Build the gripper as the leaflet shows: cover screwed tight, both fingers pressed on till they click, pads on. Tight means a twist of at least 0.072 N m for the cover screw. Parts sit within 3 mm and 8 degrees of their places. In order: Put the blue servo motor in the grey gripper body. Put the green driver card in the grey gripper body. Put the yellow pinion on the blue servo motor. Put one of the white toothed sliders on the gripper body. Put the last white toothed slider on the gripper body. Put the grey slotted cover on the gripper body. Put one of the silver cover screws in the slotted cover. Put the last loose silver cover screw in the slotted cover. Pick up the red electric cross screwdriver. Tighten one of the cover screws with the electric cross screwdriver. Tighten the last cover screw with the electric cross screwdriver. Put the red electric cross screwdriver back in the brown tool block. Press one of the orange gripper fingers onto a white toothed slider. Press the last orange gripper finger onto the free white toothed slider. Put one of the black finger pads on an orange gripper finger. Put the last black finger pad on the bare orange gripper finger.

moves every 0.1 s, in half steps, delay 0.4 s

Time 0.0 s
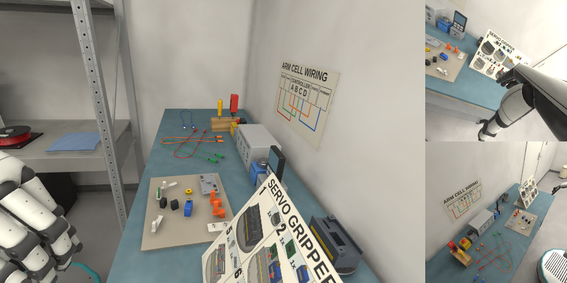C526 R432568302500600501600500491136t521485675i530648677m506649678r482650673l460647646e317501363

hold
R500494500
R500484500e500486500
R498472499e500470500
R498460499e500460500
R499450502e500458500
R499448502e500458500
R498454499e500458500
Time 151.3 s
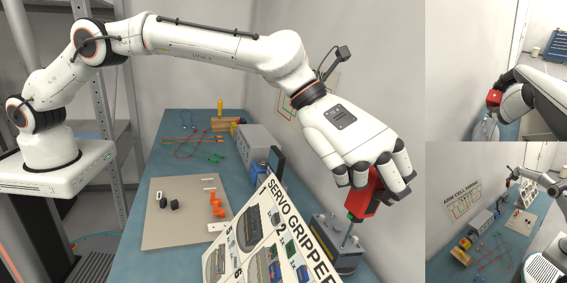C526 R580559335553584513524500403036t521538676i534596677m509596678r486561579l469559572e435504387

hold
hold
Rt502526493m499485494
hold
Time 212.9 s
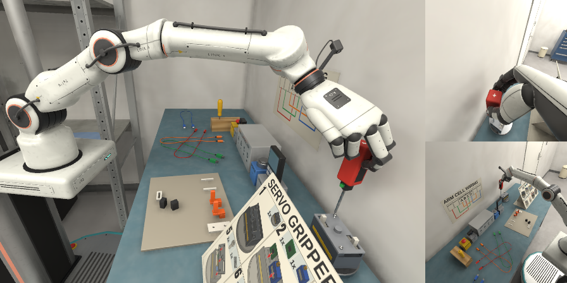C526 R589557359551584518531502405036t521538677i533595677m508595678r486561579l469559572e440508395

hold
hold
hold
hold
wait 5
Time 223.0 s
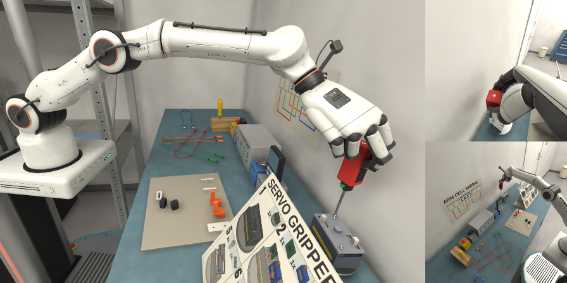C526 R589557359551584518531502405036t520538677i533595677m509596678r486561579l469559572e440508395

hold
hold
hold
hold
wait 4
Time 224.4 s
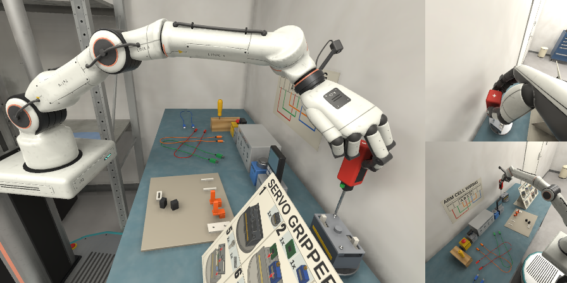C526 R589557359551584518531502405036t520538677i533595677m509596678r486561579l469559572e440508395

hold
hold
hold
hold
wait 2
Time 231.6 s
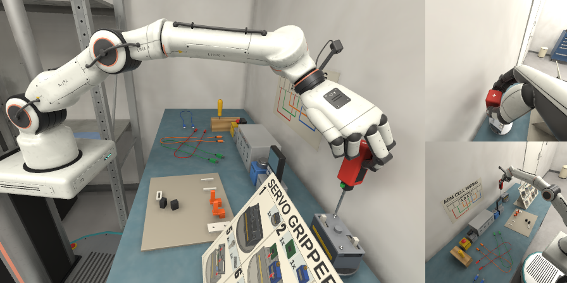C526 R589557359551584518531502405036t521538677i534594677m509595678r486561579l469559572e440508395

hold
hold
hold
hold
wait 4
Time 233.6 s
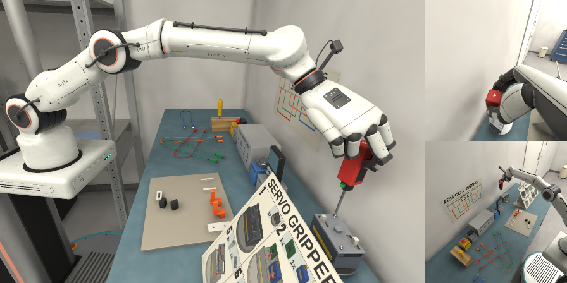C526 R589557359551584518531502405036t522538677i534594677m509595678r486561579l469559572e440508395

R497498501t501528492m499486495
hold
R497500501
hold
R496500500
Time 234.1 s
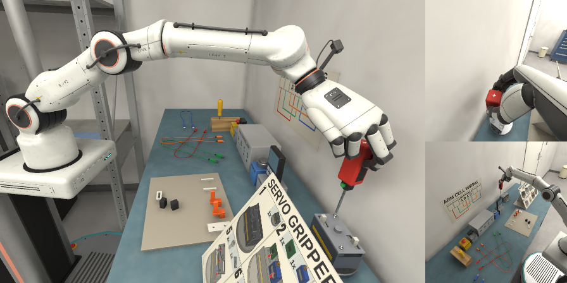C526 R589557359551584518531502405036t521538677i534594677m509595678r486561579l469559572e440509395

R496500500
R496500499
R498502499
R496506499
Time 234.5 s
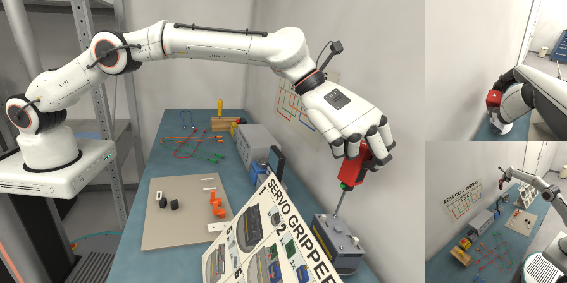C526 R589558359551584518531502405036t521538677i534594677m509596678r486561579l469559572e440509395

R496506500
hold
hold
hold
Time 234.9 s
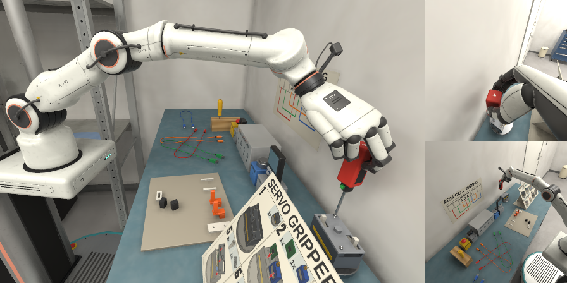C526 R589558359551584518531501405036t521538677i534594677m509596678r486561579l469559572e440509395

hold
hold
R498506499
hold
R497508501
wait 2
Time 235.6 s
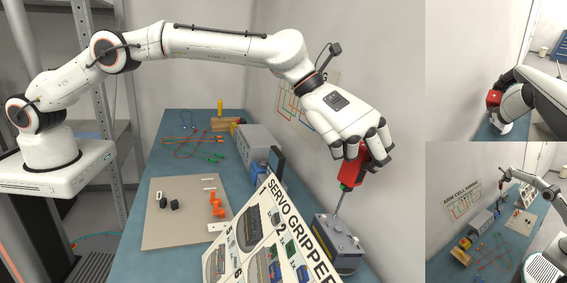C526 R589558359551584518531501405036t521538677i534594677m509596678r486561579l469559572e440509395

hold
hold
hold
hold
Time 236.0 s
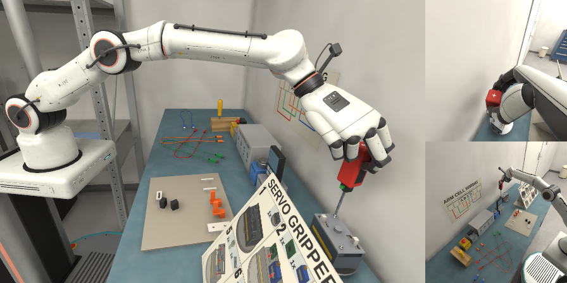C526 R589559359551584518531501405036t522538677i534595677m509595678r486561579l469559572e440509395

hold
hold
hold
hold
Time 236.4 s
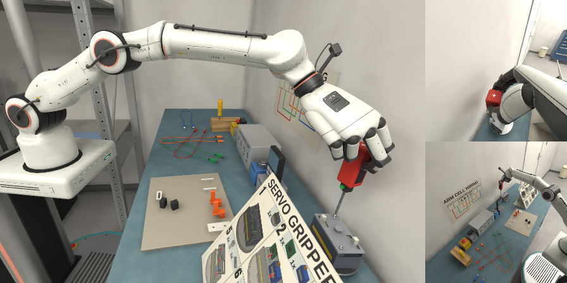C526 R589559359551584518531501405036t522538677i534594677m509595678r486561579l469559572e440509395

hold
hold
hold
hold
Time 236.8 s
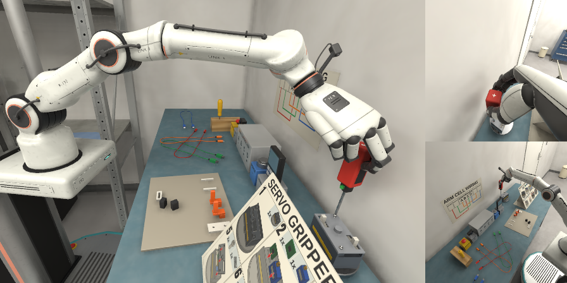C526 R589559359551584518531501405036t522538677i534594677m509595678r486561579l469559572e440509395

hold
hold
R496508499
hold
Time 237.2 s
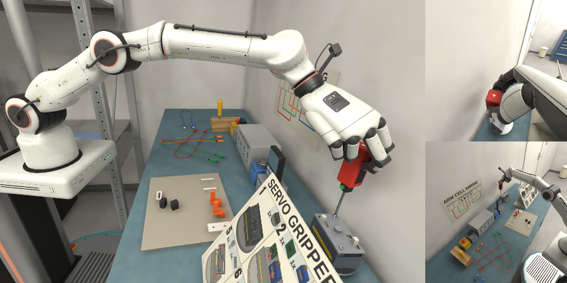C526 R589559359551584518531501405036t522538677i534594677m509595678r486561579l469559572e440509395

hold
hold
hold
hold
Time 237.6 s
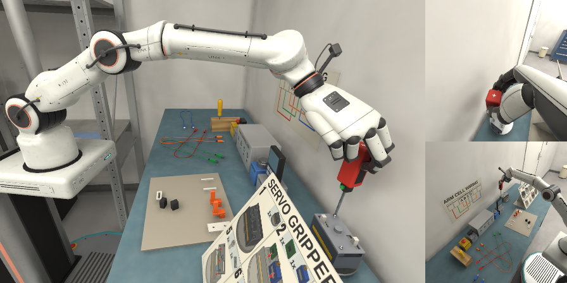C526 R589559359551584518531501405036t522538677i534595677m509595678r486561579l469559572e440509395

hold
hold
hold
hold
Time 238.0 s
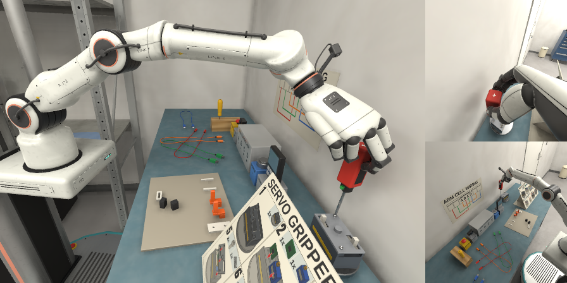C526 R589559359551584518531501405036t522538677i534594677m509595678r486561579l469559572e440509395

hold
hold
hold
hold
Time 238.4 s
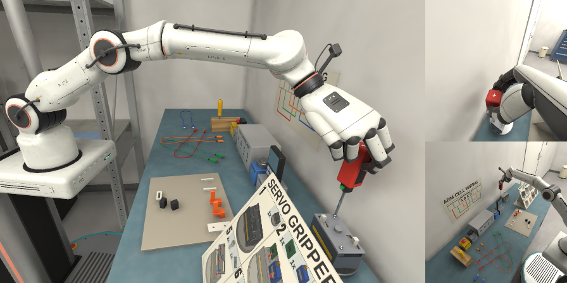C526 R589559359551584518531501405036t522538677i534594677m509595678r486561579l469559572e440509395

Rt500528492i498489497m500487496
hold
hold
hold
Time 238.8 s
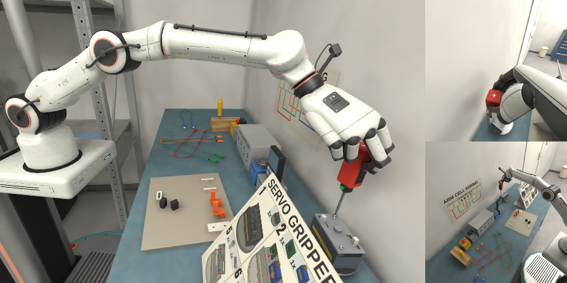C526 R589559359551584518531501405036t522538677i534594677m509595678r486561579l469559572e440509395

hold
hold
R497508501
hold
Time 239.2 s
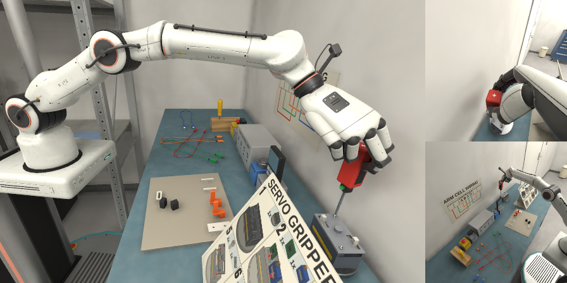C526 R589559359551584518531501405036t521538677i533595677m509596678r486561579l469559572e440509395

hold
hold
hold
hold
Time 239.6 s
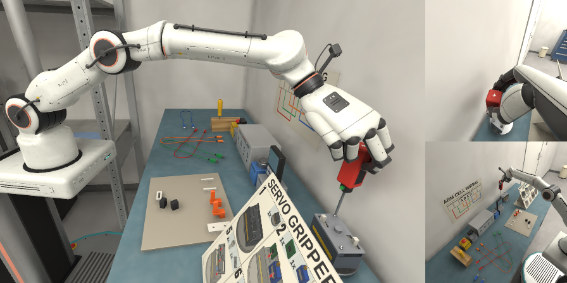C526 R589559359551584518531501405036t521538677i533595677m509596678r486561579l469559572e440509395

hold
hold
hold
hold
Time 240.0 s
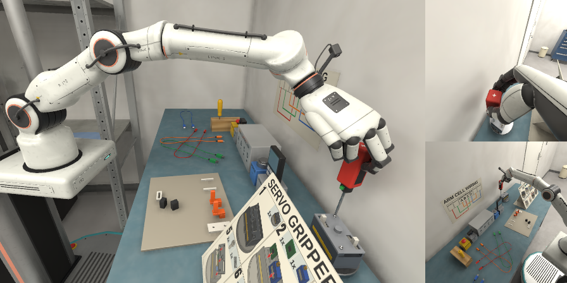C526 R589559359551584518531501405036t521538677i533595677m509596678r486561579l469559572e440509395

hold
hold
hold
hold
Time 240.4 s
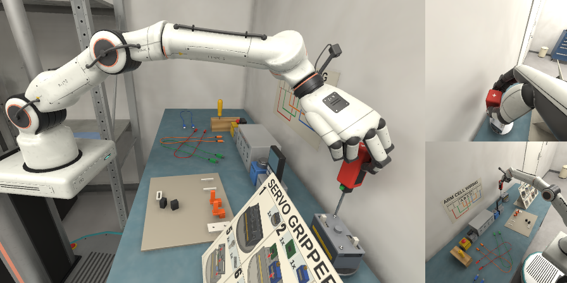C526 R589559359551584518531501405036t521538677i533595677m509596678r486561579l469559572e440509395

hold
hold
R497508501
hold
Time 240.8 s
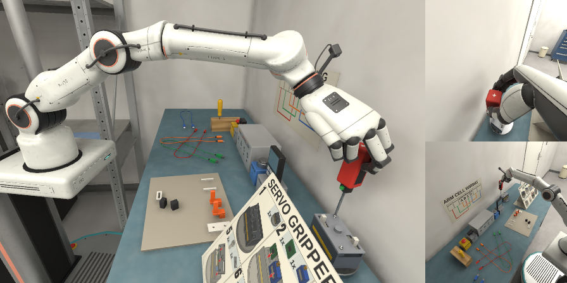C526 R589559359551584518531501405036t521538677i533595677m509596678r486561579l469559572e440509395

hold
hold
hold
hold
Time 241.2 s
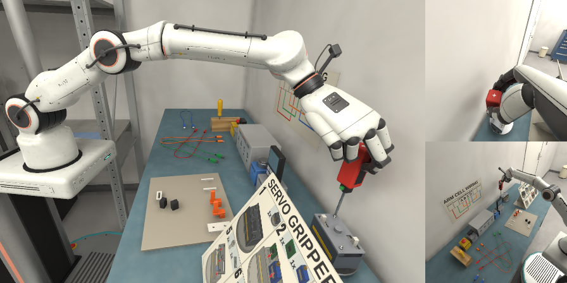C526 R589559359551584518531501405036t521538677i533595677m509596678r486561579l469559572e440509395

hold
hold
R496508499
hold
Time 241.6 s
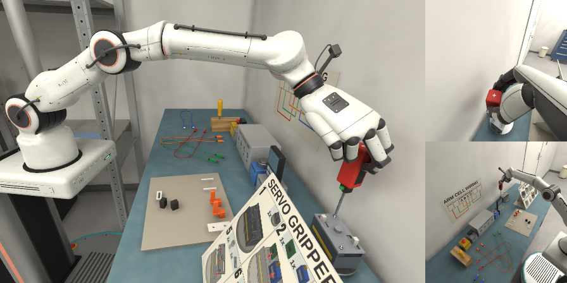C526 R589559359551584518531501405036t521538677i533595677m509596678r486561579l469559572e440509395

hold
R497508501
hold
hold
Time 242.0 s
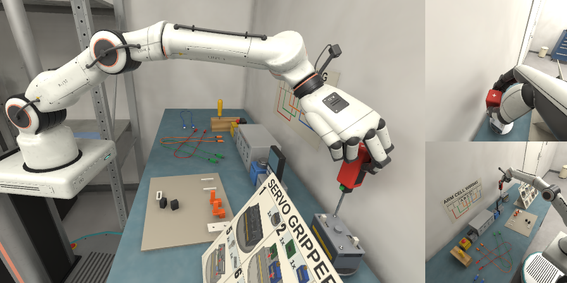C526 R589559359551584518531501405036t521538677i533595677m509596678r486561579l469559572e440509395

hold
hold
hold
hold
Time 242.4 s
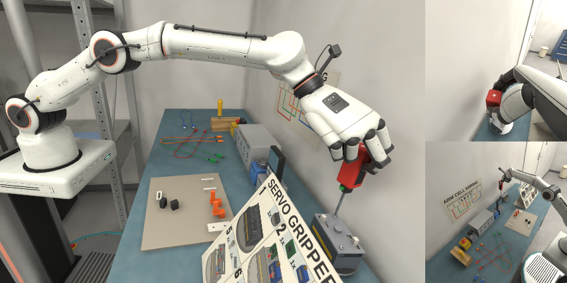C526 R589559359551584518531501405036t521538677i533595677m509596678r486561579l469559572e440509395

hold
hold
hold
hold
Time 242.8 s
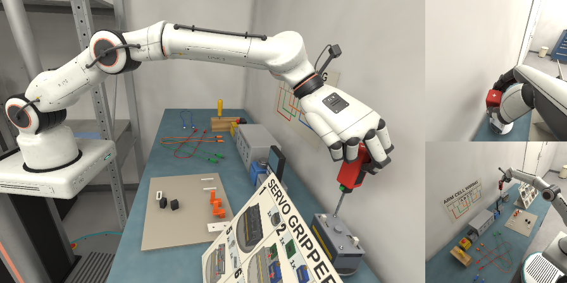C526 R589559359551584518531501405036t521538677i533595677m509596678r486561579l469559572e440509395

R497508501
hold
hold
hold
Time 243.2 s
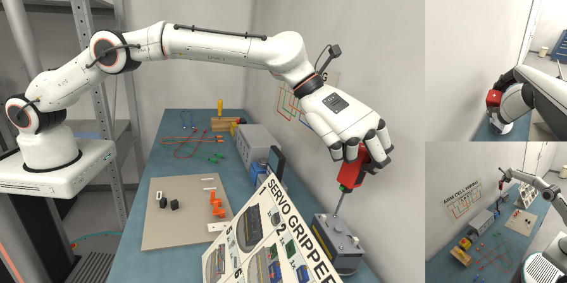C526 R589559359551584518531501405036t521538677i533595677m509596678r486561579l469559572e440509395

R496508499
hold
hold
R497508501
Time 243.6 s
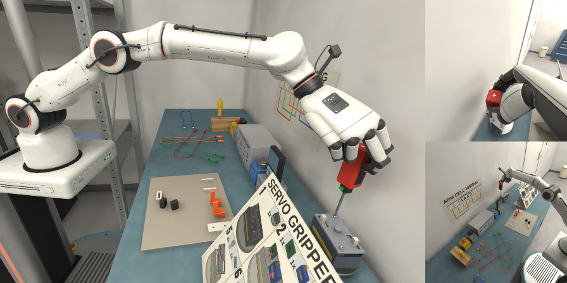C526 R589559359551584518531501405036t521538677i533595677m509596678r486561579l469559572e440509395

hold
hold
hold
hold
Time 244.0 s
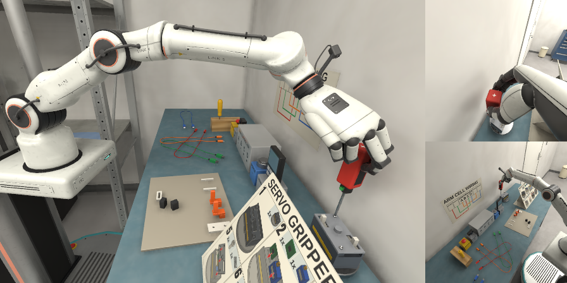C526 R589560359551584518531501405036t521538677i533595677m509596678r486561579l469559572e440509395

hold
hold
hold
hold
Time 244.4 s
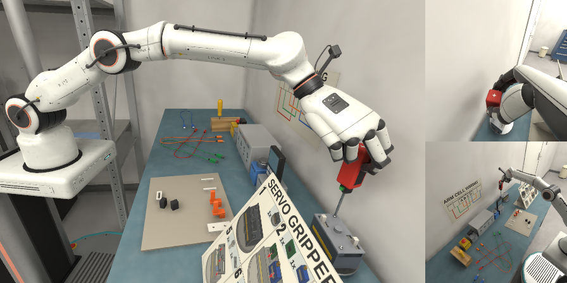C526 R589560359551584518531501405036t521538677i533595677m509596678r486561579l469559572e440509395

hold
hold
Ri499490497m499486495
hold
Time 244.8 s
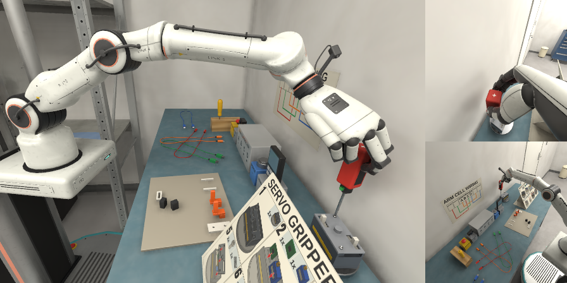C526 R589560359551584518531501405036t521538677i533595677m509596678r486561579l469559572e440509395

Rt504527492m498484494
hold
hold
hold
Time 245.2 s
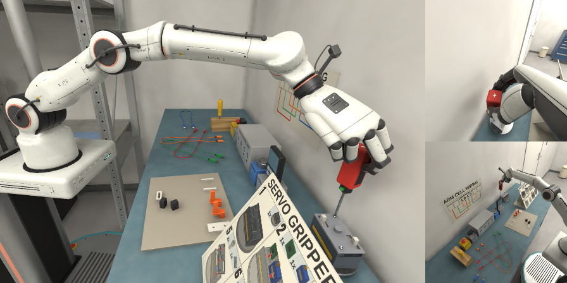C526 R589559360551584518532501405036t518539676i534595677m509597679r486561579l469559572e440509395

Rt506526492i499489497
hold
Rt509526493m499481493
hold
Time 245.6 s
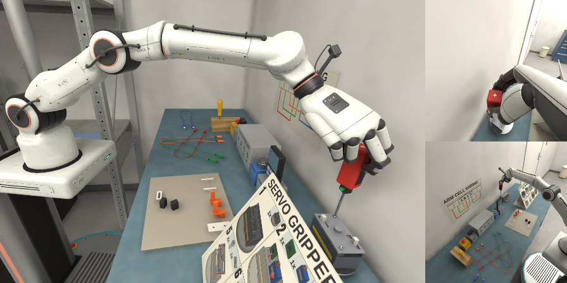C526 R589559360551584518532501405036t518539676i534595677m509598679r486561579l469559572e440509395

Rt512526493
hold
R499506497500496500500
R499504497499486502500
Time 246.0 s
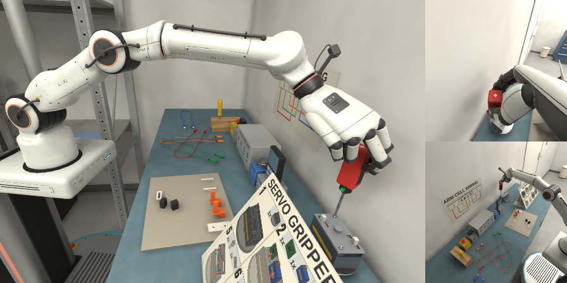C526 R589559360551584519533502406036t515539675i534594677m509599679r486561579l469559572e440508395

R498502495499484502500t512526493
R500500496500486500500
R497498497500488500500
R497496497500488500500t513526493
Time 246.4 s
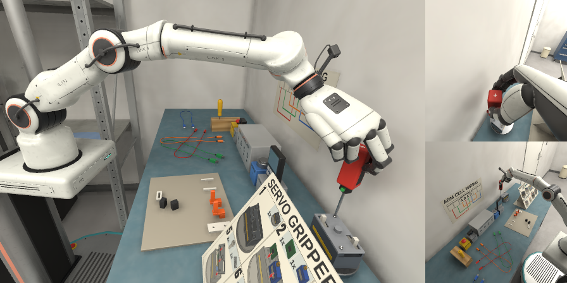C526 R589559360550584521537501407036t516539676i534594677m509599679r486561579l469559572e439508394

R499494497501488498500
R499494497501488498500
R498492499502488501500
R498490499502486501500
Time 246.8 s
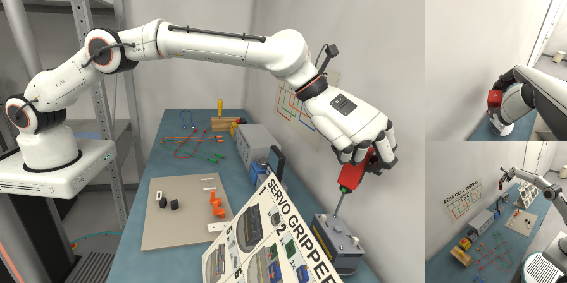C526 R589559360546585526548501412036t517539676i534595677m509599679r486561579l469559572e439508392

R498490499501484498500
R496488499501482498500t508529492i498489497m499485494
R496484500503486499500
R496486500502492501500t504529492m499487495
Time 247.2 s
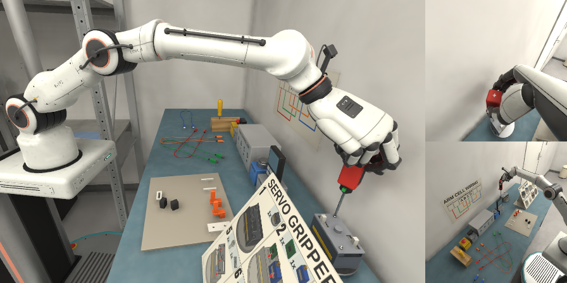C526 R590559359543585531557502418036t521538676i534594677m508596678r486561579l469559572e439509389

R497494501502496501500t500528492m500488496
hold
hold
Rt499527492
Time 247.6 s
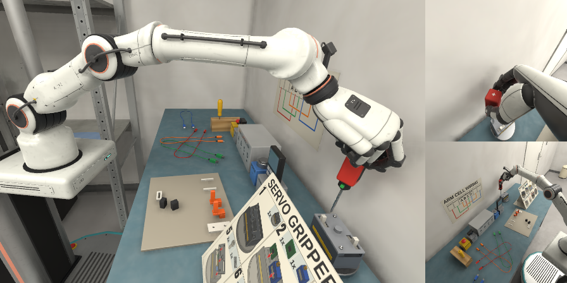C526 R590558359539585536567501426036t527538677i533596677m508594677r486561579l469559572e439511386

hold
hold
hold
hold
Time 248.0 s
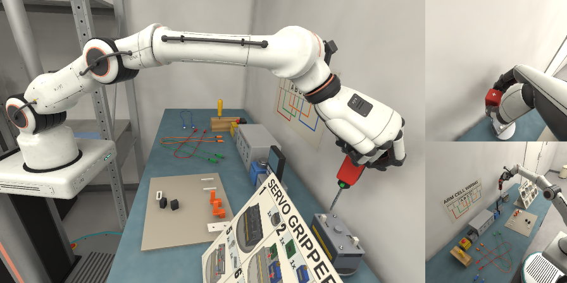C526 R590558359538585538568502427036t526538677i533596677m508594678r486561579l469559572e440513386

Rt499527492m500487495
hold
hold
hold
hold
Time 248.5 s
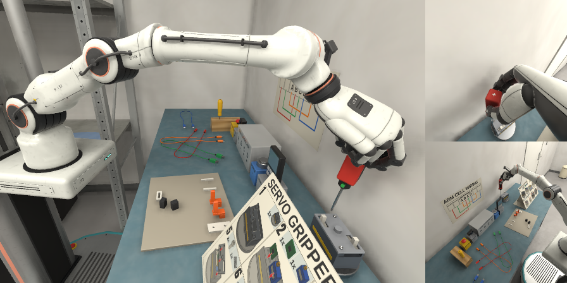C526 R590557359538584538568502427036t525538677i533596677m508595678r486561579l469559572e440513386

hold
hold
Rt499527492m500486494
hold
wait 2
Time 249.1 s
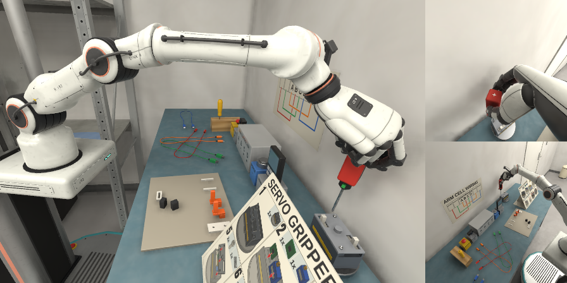C526 R590557359538584538568502427036t523538677i533596677m508595678r486561579l469559572e440513386

hold
hold
hold
hold
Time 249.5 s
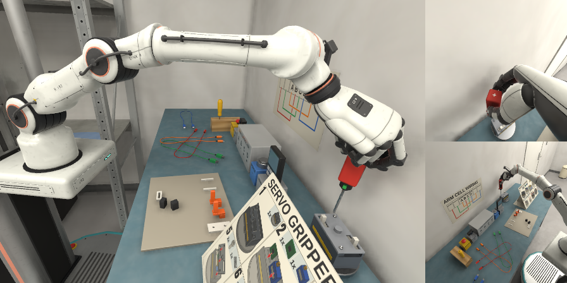C526 R590557359538584538568502427036t521538676i533595677m509596678r486561579l469559572e440513386

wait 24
Rt500526493i499488497m499484494
hold
hold
hold
hold
hold
hold
